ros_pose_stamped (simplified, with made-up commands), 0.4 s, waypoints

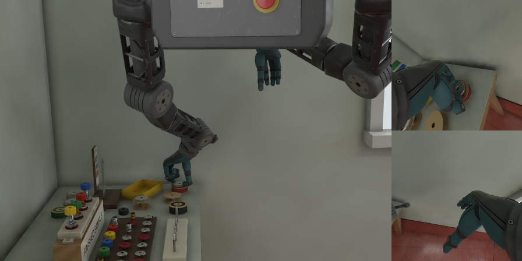R 525 74 368, 0 0 -100, 100 0 0, 96, tips 15 -12 123, 21 106 124, 4 106 125, -13 107 122. L 544 372 20, 0 0 -100, -33 -94 0, 20, tips 17 -22 107, 17 -69 108, 6 -45 64, -10 -42 57. Base. Camera -1081 -275 591, 92 33 -21, 33 -94 -3
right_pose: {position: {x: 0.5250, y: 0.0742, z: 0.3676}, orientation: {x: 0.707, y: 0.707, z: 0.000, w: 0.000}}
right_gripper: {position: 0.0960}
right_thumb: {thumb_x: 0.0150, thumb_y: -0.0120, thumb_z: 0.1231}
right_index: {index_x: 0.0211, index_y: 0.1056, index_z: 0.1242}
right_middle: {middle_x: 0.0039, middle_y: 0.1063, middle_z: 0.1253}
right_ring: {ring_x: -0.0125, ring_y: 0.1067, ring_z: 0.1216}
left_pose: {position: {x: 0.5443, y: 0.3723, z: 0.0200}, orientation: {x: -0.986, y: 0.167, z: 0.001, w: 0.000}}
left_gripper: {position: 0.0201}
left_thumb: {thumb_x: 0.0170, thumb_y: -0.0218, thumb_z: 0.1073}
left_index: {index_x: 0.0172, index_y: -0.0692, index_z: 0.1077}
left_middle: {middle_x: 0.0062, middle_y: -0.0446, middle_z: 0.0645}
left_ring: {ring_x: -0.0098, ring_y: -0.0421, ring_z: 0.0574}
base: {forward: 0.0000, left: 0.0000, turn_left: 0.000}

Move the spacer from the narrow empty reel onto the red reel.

right_pose: {position: {x: 0.5248, y: 0.0741, z: 0.3674}, orientation: {x: 0.707, y: 0.707, z: 0.000, w: 0.000}}
left_pose: {position: {x: 0.5435, y: 0.3715, z: 0.0188}, orientation: {x: -0.986, y: 0.167, z: 0.002, w: 0.000}}
left_gripper: {position: 0.0241}
left_thumb: {thumb_x: 0.0168, thumb_y: -0.0179, thumb_z: 0.1072}
left_index: {index_x: 0.0170, index_y: -0.0724, index_z: 0.1075}
left_middle: {middle_x: 0.0062, middle_y: -0.0446, middle_z: 0.0651}
left_ring: {ring_x: -0.0098, ring_y: -0.0413, ring_z: 0.0579}
base: {forward: -0.0001, left: 0.0000, turn_left: 0.000}
